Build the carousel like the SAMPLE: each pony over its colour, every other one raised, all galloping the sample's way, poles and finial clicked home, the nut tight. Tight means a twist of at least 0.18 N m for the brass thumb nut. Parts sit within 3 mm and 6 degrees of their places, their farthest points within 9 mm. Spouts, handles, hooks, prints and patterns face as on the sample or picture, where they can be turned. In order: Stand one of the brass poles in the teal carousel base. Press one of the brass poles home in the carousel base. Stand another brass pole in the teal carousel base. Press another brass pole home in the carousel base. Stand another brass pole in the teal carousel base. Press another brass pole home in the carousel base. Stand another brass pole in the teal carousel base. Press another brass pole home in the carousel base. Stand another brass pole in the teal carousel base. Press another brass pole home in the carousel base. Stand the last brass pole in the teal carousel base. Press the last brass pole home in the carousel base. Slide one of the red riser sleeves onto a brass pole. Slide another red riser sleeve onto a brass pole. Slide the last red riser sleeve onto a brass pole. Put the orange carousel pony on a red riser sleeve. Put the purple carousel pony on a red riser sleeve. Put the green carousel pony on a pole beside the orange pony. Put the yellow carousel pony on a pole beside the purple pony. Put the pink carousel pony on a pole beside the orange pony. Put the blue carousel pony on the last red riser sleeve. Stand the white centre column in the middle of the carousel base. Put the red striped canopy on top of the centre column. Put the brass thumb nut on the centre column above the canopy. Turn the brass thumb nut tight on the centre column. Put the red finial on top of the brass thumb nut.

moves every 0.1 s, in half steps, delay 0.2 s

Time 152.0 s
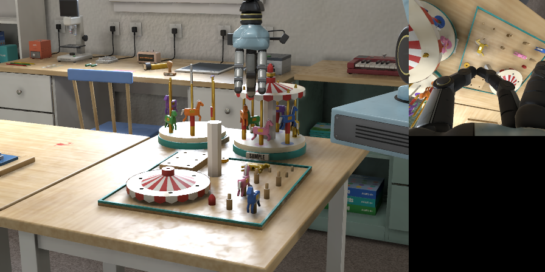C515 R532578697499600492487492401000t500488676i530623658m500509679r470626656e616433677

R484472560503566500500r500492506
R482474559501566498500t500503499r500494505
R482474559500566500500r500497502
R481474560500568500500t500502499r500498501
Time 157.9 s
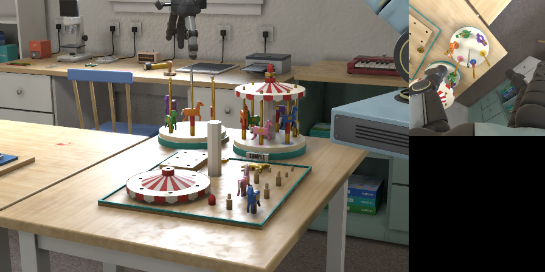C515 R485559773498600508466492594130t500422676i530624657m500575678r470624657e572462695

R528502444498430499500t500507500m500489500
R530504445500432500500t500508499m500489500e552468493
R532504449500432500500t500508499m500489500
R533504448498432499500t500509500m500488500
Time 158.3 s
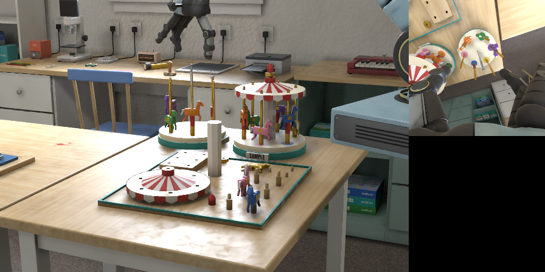C515 R490559761495600506425492566109t500429676i530624657m500561678r470624657e581453692

R533506448498430499500t500509500m500488495
R532508446498430499500t500509500m500488490
R535510449499432502500t500509500m500489485
R535510449499432502500t500509500m500490487
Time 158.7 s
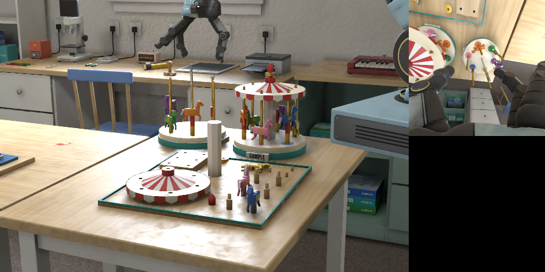C515 R497560751493600504403493522086t500438676i530624657m500547677r470624657e591447690

R536512450500432500500t500509499m500490492
R535512449498430499500t500510494m500496497
R535514449498432499500t500511488m500498499
R537514450500432500500t500512484m500497499
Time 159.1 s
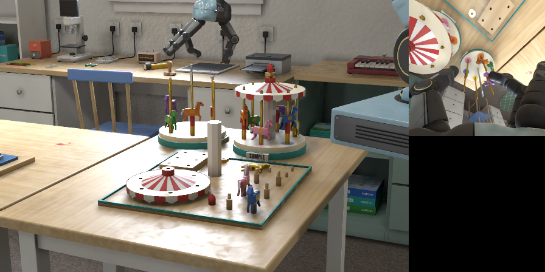C515 R504562740492600501404492473062t500448676i530624657m500533661r470624657e600443688

R538516448500432500500t500511487
R538516448500432500500t500510492e538492505
R537518450500432500500t500503501e537496507
R538520451497432500500t500497505i500498501m500495498r500498502e534496508
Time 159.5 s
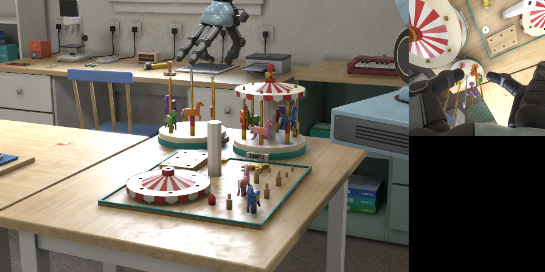C515 R511565729493600498428493431043t500463661i530624657m500529660r470624657e608440687

R539522449497432500500t500495501i500500499m500500501r500500499e531498505
R539522449500432500500t500500498i500501499m500501501e529498504
R539524449500434500500t500503497m500502501
R538526448499434502500
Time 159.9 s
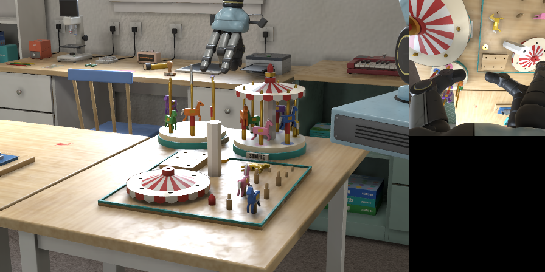C515 R519569719495600494469493405038t500464661i530623658m500526659r470624658e615439688

R538530448497434500500
R540532448497434500500t500502499m500499499
R540536448500436500500t500503500m500501500r500505496
R540540448500436500500m500501500
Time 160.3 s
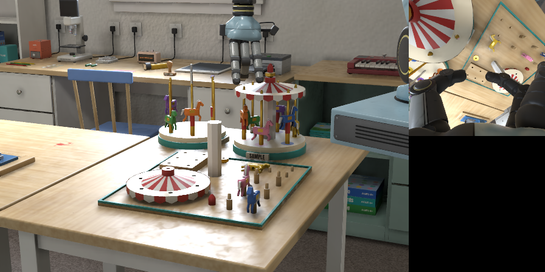C515 R527575708497600493516493402038t500467658i530625657m500528660r470619662e620439689

R540546448500438500500t500502500m500501500
R539554449497442500500r500504496
R538566451497452500500
R533578458500462500500
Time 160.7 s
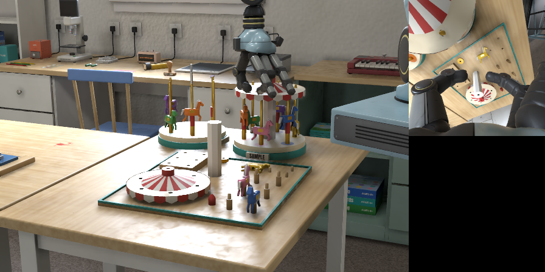C515 R536583698501600493558494419036t500469658i530625657m500528660r470622659e624441692

R525592469500478500500r500504496
R516602482500492500500
R508604493
R502596497500500500500
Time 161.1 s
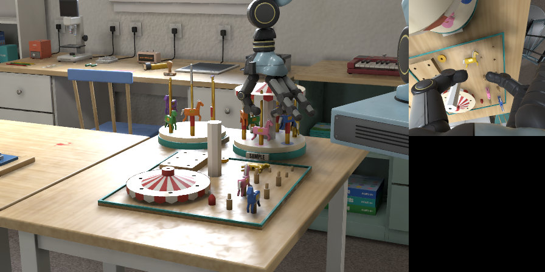C515 R542599689503600493579493439036t500469658i530625657m500528660r470621660e620446700

R498572499
R499544502
R500518500
hold
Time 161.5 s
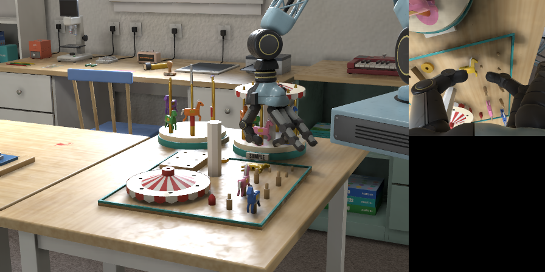C515 R543618688503600492579493439036t500470658i530625657m500528660r470622660e608456709

R502500501
hold
hold
hold
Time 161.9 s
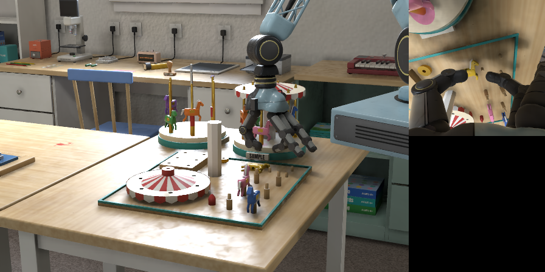C515 R543621688503600492579493439036t500470658i530625657m500528660r470622660e606457709

hold
R500510500500506500500
R499522502500510500500
R499536504500510500500
R499542504500506500500
R500540503500504500500
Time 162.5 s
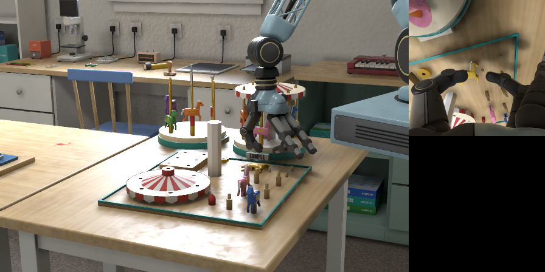C515 R543623688503600492577493436036t500470658i530625657m500528660r470622660e604458710

R500534500
R500524500
R500518500
hold
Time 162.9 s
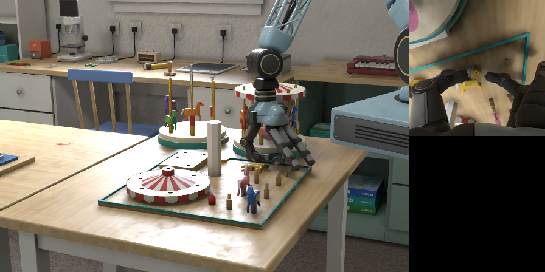C515 R543631689502600492575493434036t500470658i530625657m500528660r470622660e598462712

hold
hold
Rt500501500m500499500r500503497
Rt500505500m500495500
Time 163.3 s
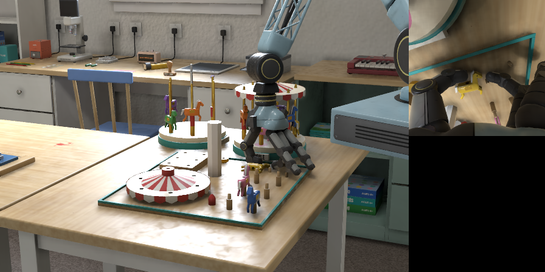C515 R543633689502600492575493434036t500470658i530625657m500528660r470622660e596464713

hold
Rm500495500
Rt500503500m500495500
Rm500496500
Rt500503500m500495500
